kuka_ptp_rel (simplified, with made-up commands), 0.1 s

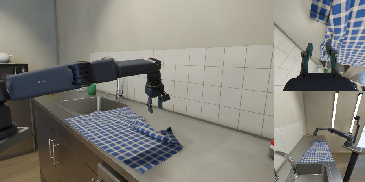R joints 5 77 86 55 -62 71 104, 654 308 1026, 7 45 -89, -82 -48 -30, 42. Camera 641 -544 1247, -9 98 -17, 100 9 2

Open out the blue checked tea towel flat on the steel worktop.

PTP_REL {A1 1.76, A2 1.88, A3 0.86, A4 -1.45, A5 1.95, A6 -0.78, A7 2.34}
